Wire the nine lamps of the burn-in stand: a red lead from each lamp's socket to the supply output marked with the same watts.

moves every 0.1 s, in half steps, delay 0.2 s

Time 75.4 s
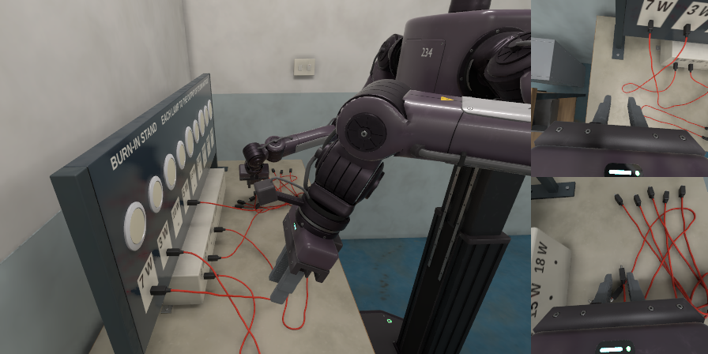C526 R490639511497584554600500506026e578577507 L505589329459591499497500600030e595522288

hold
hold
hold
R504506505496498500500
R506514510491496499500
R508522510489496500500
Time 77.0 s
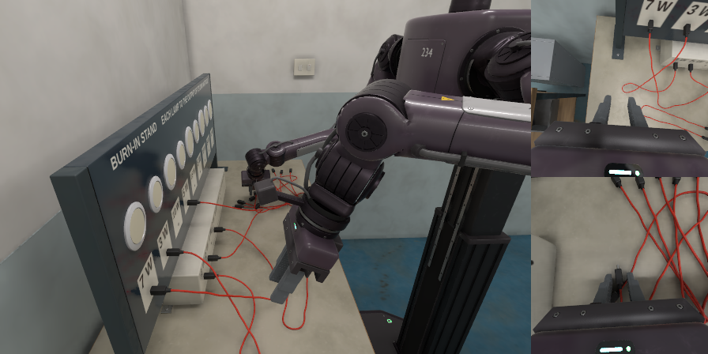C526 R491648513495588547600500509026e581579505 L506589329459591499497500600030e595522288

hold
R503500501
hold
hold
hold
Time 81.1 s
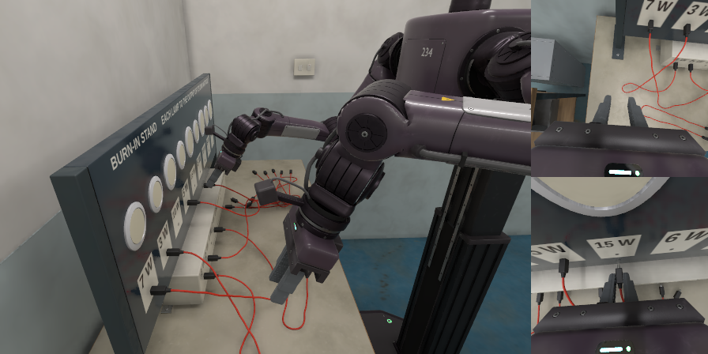C526 R456606452443582499498500600012e564576493 L506589329459591499497500600030e595522288

R476498499498500501500
R477496501
R475498502
R471498503
R475498502
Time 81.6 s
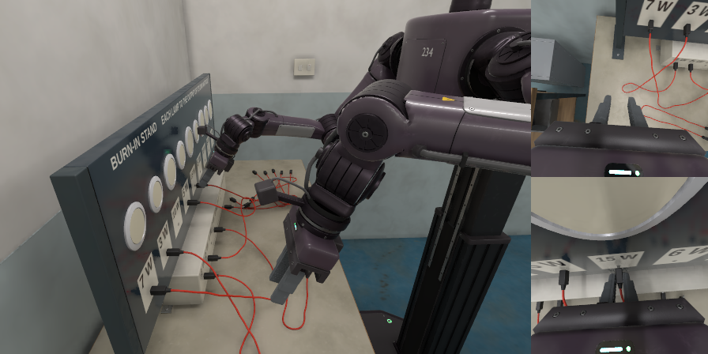C526 R450606452444583498497500600012e559573491 L506589329459591499497500600030e595522288

R482498503e489488509
R493498503
R502498504
R503498503
R503498503
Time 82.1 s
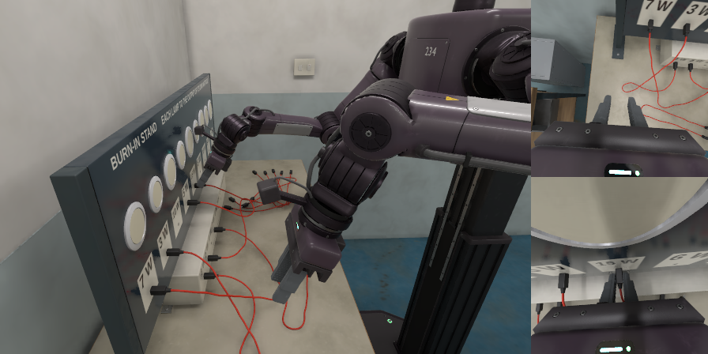C526 R450607452444583499498500600012e559573491 L506589329459591499497500600030e594523288

hold
hold
R502498504500500500514
hold
hold
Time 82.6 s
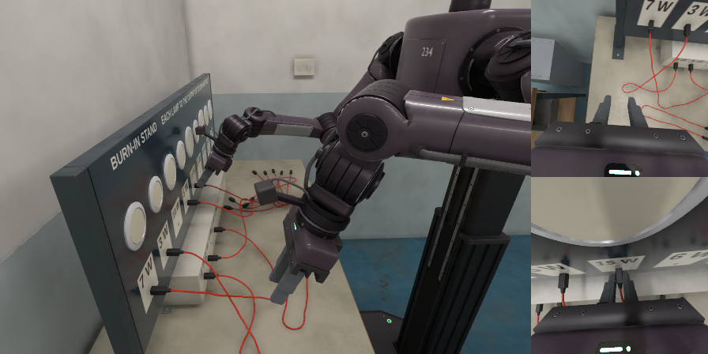C526 R450607452443582498498500600012e559573492 L505589329459591499497500600030e595522288

hold
R503498501
hold
R507496501
R526486504
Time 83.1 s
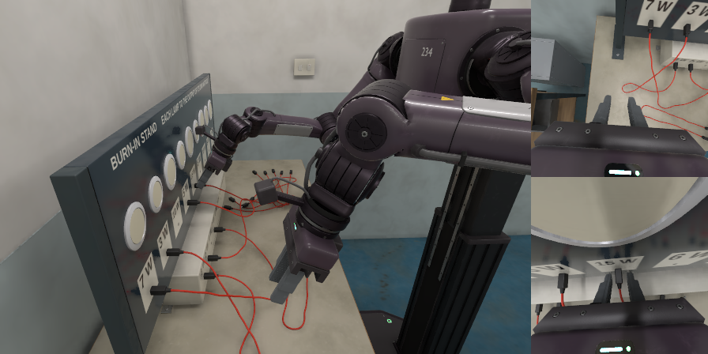C526 R450606452443582499498500600026e559573492 L506589329459591499497500600030e595522288

R549476508500498500500
R575478523499488498500
R591490542499476498500
R588518565502464499500
R577546580502456499500e563516536
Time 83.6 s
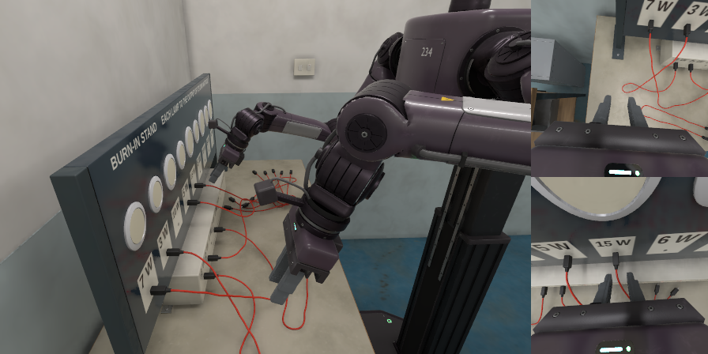C526 R465602457444583493488501599026e572580491 L506589329459591499497500600030e595522288

R562564587501452497500e548500558
R551576589500448496500e538488564
R538582586499448498500e523480560
R530584581499452498500
R523584571502460499500
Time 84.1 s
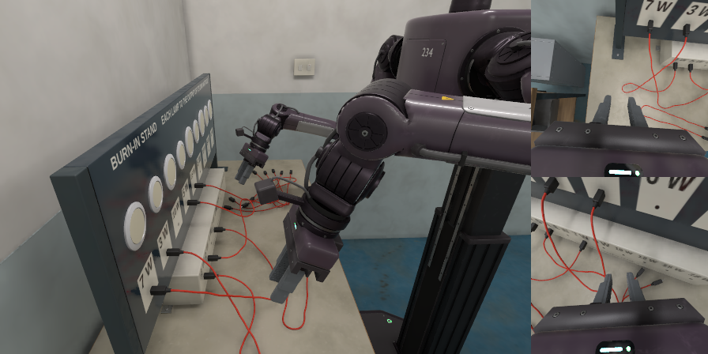C526 R481623481455583468442500581026e586580505 L505589329459591499497500600030e595522288

R517576556500468500500
R510558535500480500500
R505540517502490499500
R504524505
R503512501
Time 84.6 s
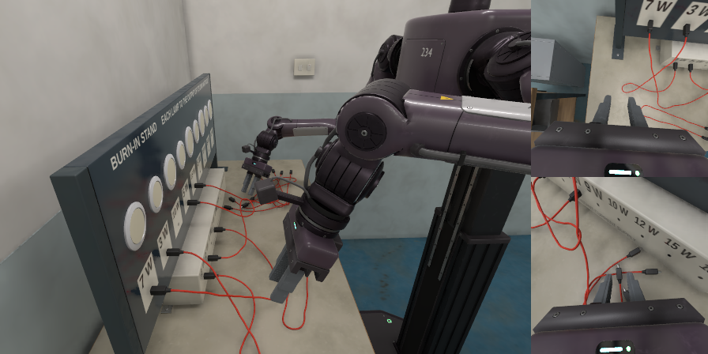C526 R484639492464584459425501567026e583576512 L505589329459591499497500600030e595522288

hold
R502500499
hold
R503500501
R502500499
R500504496
R499510492
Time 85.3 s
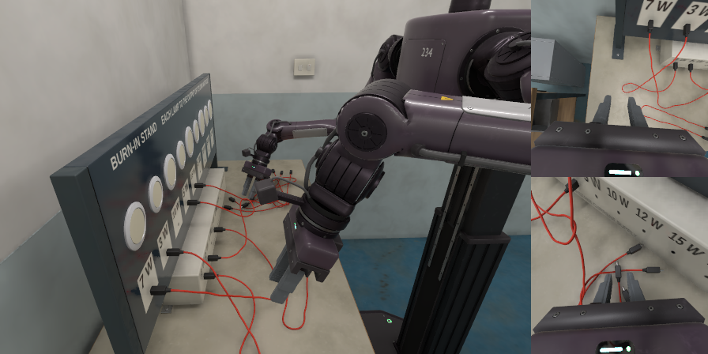C526 R484641492464584459426500567026e583576512 L506589329459591499497500600030e595522288

R496518491501502502500
R497522493
R500520496500502500500
R499514498
R499510498
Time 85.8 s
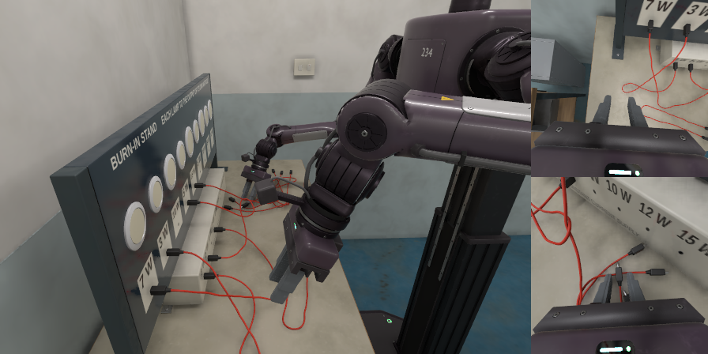C526 R483646490463584460426500568026e582577510 L506589329459591499497500600030e595522288

R502504499
R502500499
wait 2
R503498501
hold
R500500500
R498502496
R498502496
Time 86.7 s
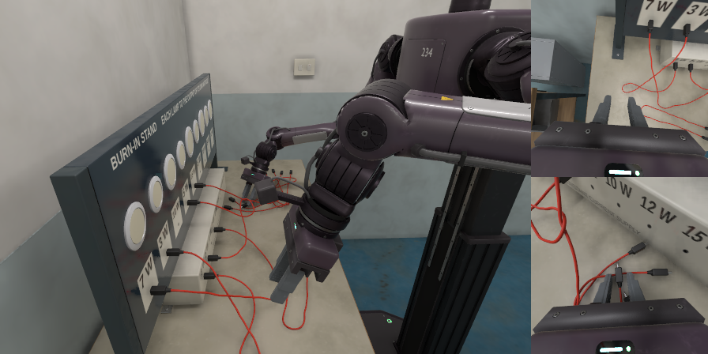C526 R482647489463584460427500568026e582577510 L506589329459591499497500600030e595522288

R499500498
R500500500
hold
hold
hold
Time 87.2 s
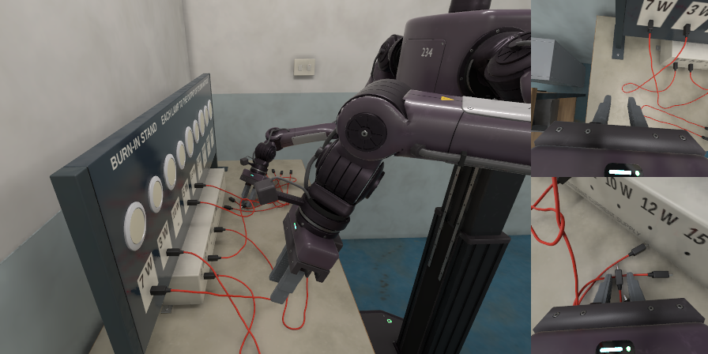C526 R482648489463584460427500568026e581577509 L506589329459591499497500600030e595522288

R502498499498500501474
hold
R503498501500500500500
hold
hold
hold
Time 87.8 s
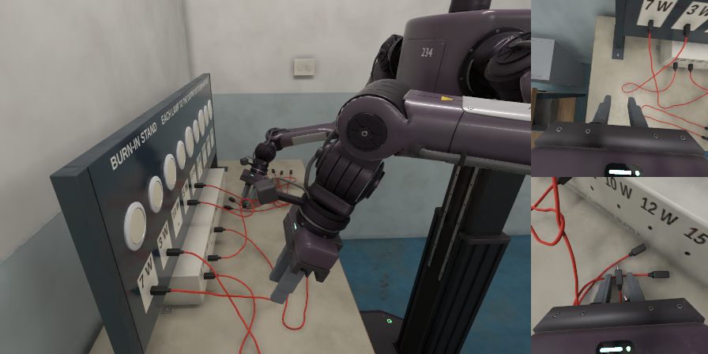C526 R482648489463584460427500568013e581577509 L506589329459591499497500600030e595522288

hold
hold
R503490501
R503476503500502500500
R501464513500512500500
R501454528500526500500
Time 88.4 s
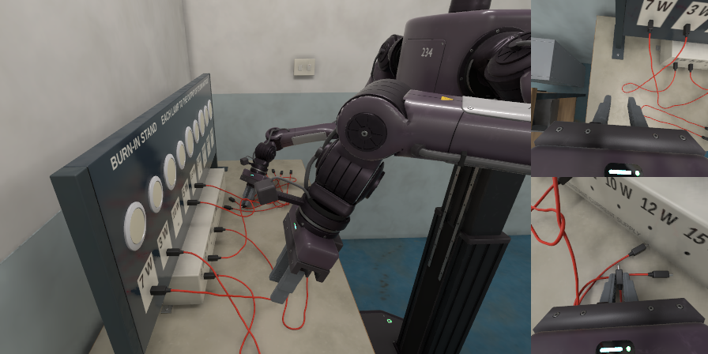C526 R482646489463584460427500568012e582577510 L506589329459591499497500600030e595522288

R499460550500540500500e532510498
R495472576500554500500e532510493
R488486590500560500500
R479496594500562500500
R473504581500556500500
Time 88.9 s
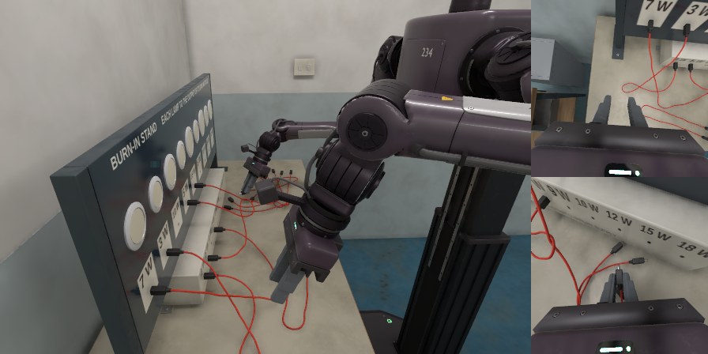C526 R480637505450584478461500592012e590579510 L506589329459591499497500600030e595522288

R471506555501544502500
R470504532501530502500
R474500515500516500500
R483500505502508499500
R489500500
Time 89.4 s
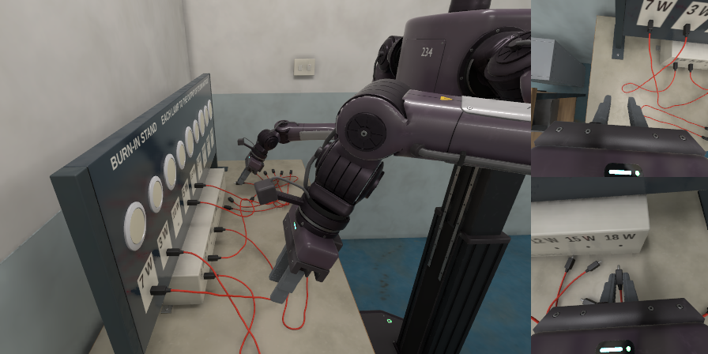C526 R473638519445584497495501600012e587580507 L506589329459591499497500600030e595522288

hold
hold
hold
hold
hold
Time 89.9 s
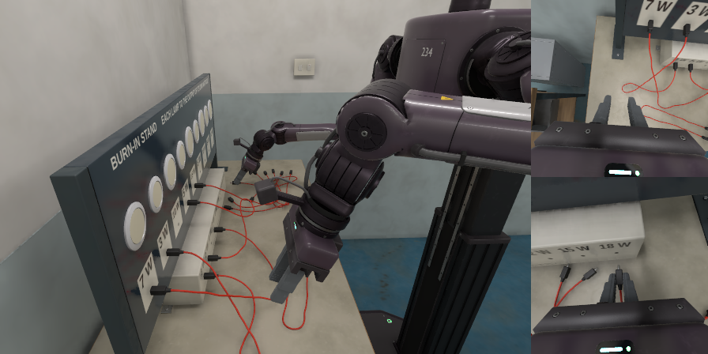C526 R471638519446584498497500600012e586579507 L506589329459591499497500600030e595522288

R501498497
hold
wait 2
R490498498
R479496496
R475496497
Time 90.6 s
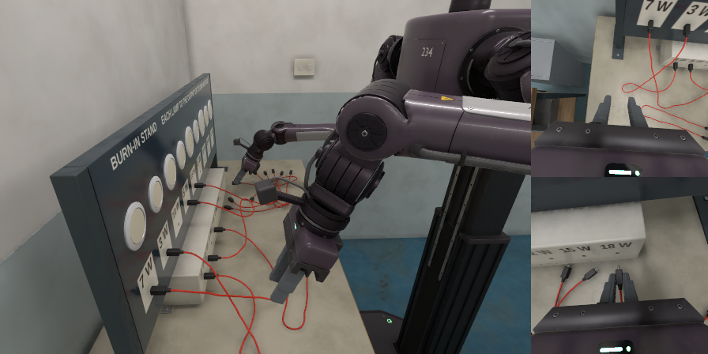C526 R470638518446584498497500600012e585579507 L506589329459591499497500600030e595522288

R476498499
R476498499
R478498499
R475498497
R473498498
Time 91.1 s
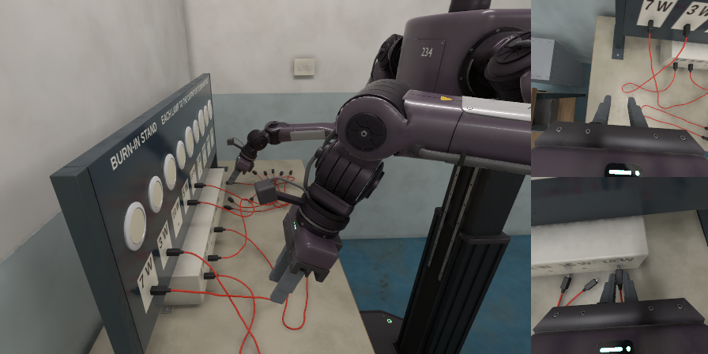C526 R464638518446584499497500600012e578578506 L506589329459591499497500600030e595522288

R475500497
hold
R491500499
R500500500
R502500499
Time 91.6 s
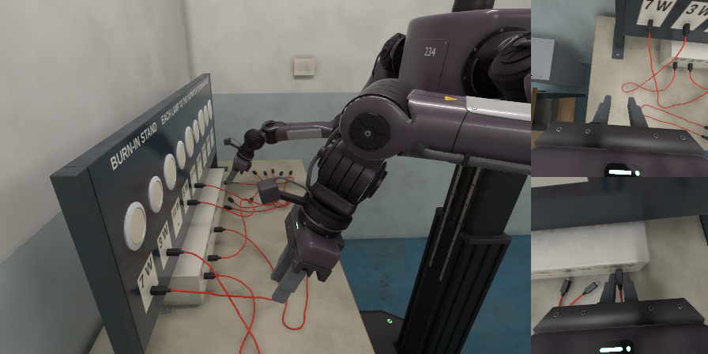C526 R462638518447585499497500600012e576577506 L506589329459591499497500600030e594523288

hold
R498498496499500503500
hold
R503498501500500500500
hold
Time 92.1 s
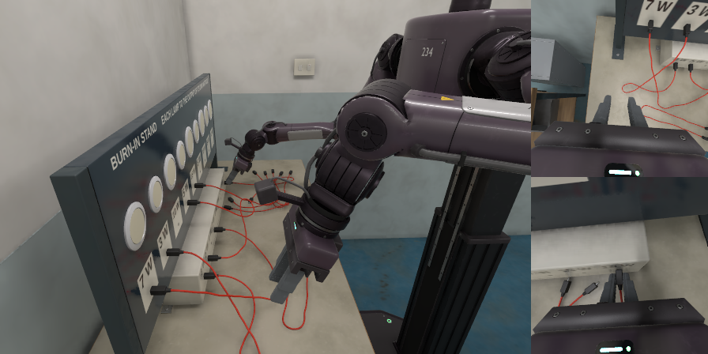C526 R462638518446584499498500600012e578577506 L506589329459591499497500600030e595522288

hold
hold
R502498499500500500514
hold
hold
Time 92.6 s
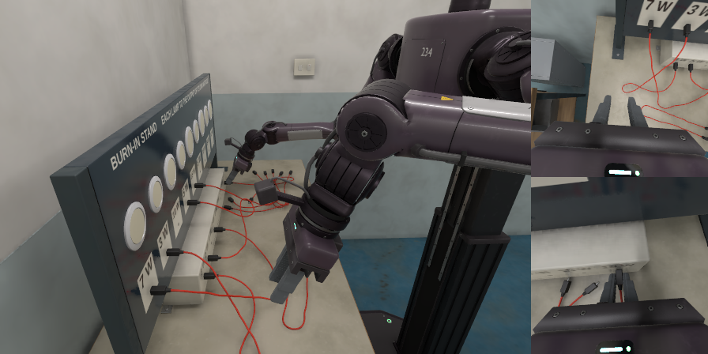C526 R462638518447584499497500600012e578577506 L506589329459591499497500600030e595522288

hold
R504498500
R515486500499500503500
R532470498499502503500
R539464473500508500500
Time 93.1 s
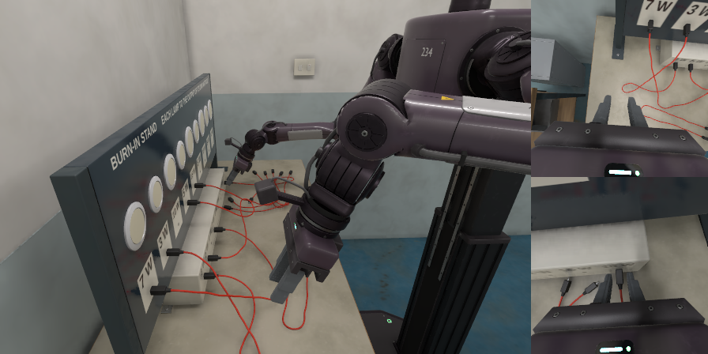C526 R463637518446584499498500600026e579578506 L505589329459591499497500600030e595522288

R536464441500514500500
R520482409500518500500
R504502386500522500500
R494520392500522500500
R491532412500518500500
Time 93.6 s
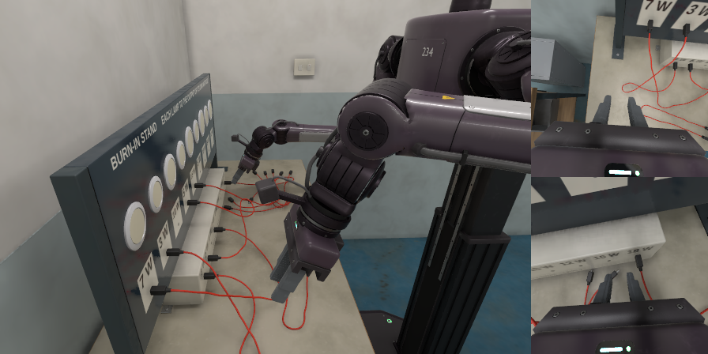C526 R470631499446584506512500599026e588583501 L506589329459591499497500600030e595522288

R495534446499512503500
R498530475499506503500
R501524493500502500500
R502514499
hold
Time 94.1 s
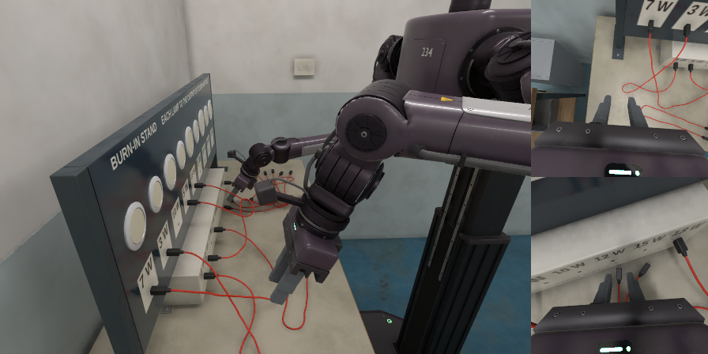C526 R468640486447584512522500598026e586583498 L506589329459591499497500600030e595522288

hold
hold
hold
R496508502500506500500
R490516502500512500500
R488524503500512500500
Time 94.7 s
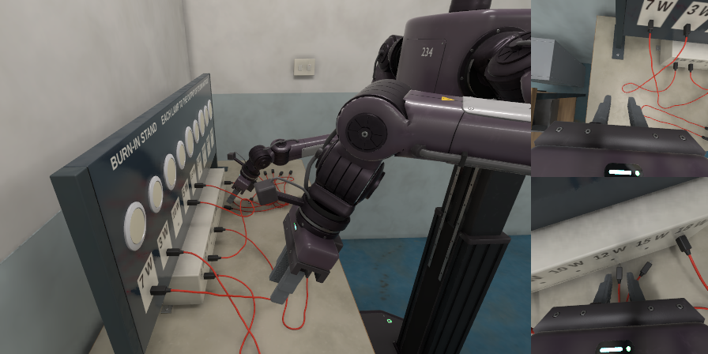C526 R467642486447584513525500597026e585583498 L506589329459591499497500600030e595522288

R491530504500512500500
R495526504500508500500
R499518503500504500500
R503512501
R503508501
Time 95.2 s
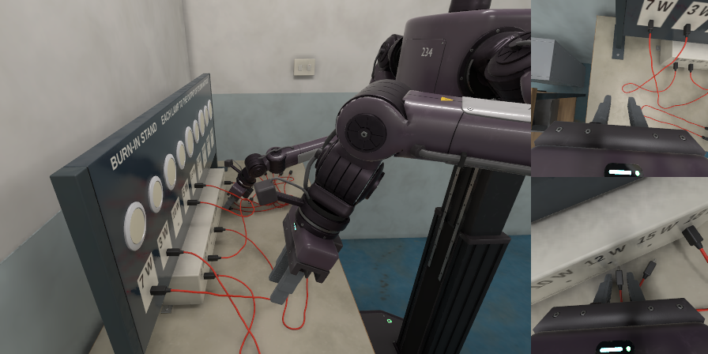C526 R465648486449584517532500595026e580582496 L505589329459591499497500600030e595522288

hold
hold
hold
hold
R503498501498502501474
hold
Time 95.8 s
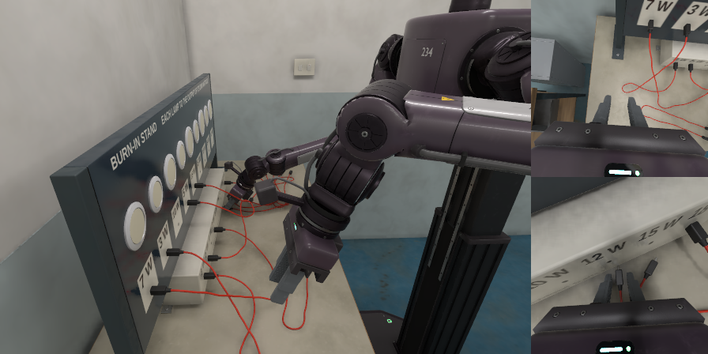C526 R465649486449584517532500595026e580582495 L506589329459591499497500600030e595522288

R503498501501500502500
hold
hold
hold
R503490501500498500500
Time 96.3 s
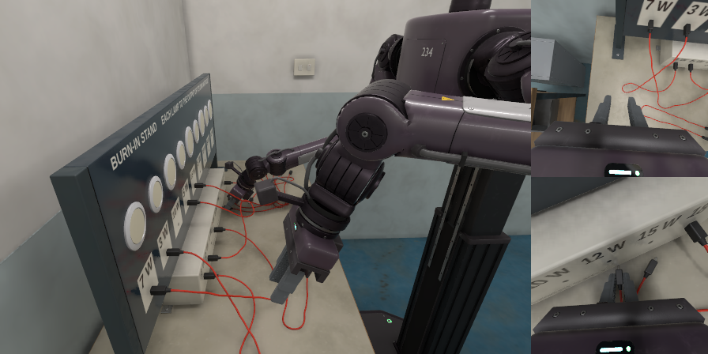C526 R465649486448584518532500595012e580582496 L506589329459591499497500600030e595522288

R503470503500496500500
R517456504499486498500
R539452501499470498500
R550462501500462500500
R539478501501462502500e536500519
